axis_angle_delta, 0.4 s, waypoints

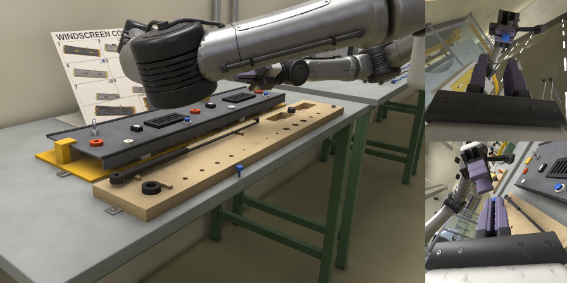R 504 97 163, 30 95 6, 66 -16 -73, 3. L 516 201 194, -26 -90 -34, 60 -43 68, 28. Base. Camera -137 873 344, 64 -69 -34, -73 -69 2

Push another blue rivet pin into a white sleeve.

right position: -0.9 0.4 0.5; rotation: 0.88 -0.45 0.17 12.0; gripper: 0.0
left position: 0.1 -2.9 -0.3; rotation: -0.80 0.47 0.36 4.8
